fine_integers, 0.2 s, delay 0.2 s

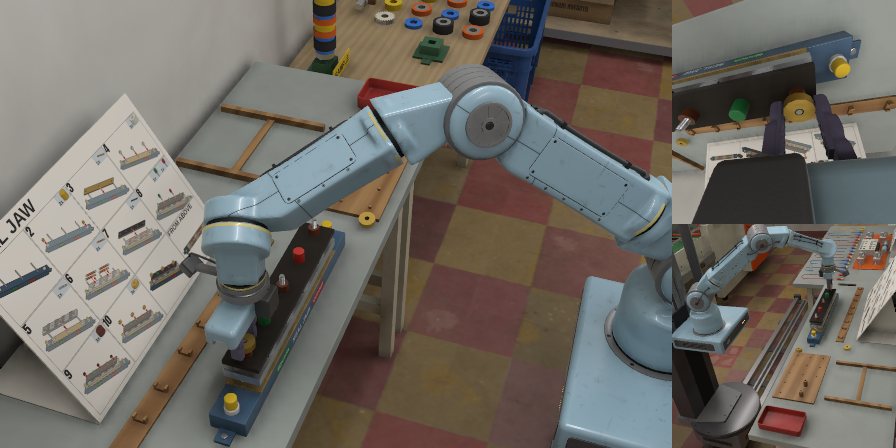R 618 285 111, 0 0 -100, 1 100 0, 29. Base. Camera 238 988 1003, 25 -71 -66, -94 -33 0
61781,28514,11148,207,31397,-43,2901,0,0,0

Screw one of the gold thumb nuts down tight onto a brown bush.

60804,28933,11135,12035,29015,-6,1701,4,7,2
